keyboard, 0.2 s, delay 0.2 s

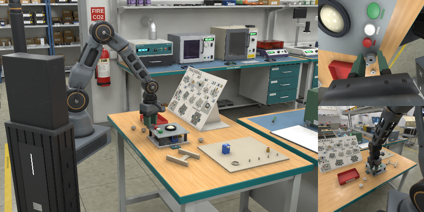R -42 580 1569, 1 100 0, -69 1 -73, 32. Base. Camera 666, 0 30 95, 100 0 0

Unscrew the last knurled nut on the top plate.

> e24
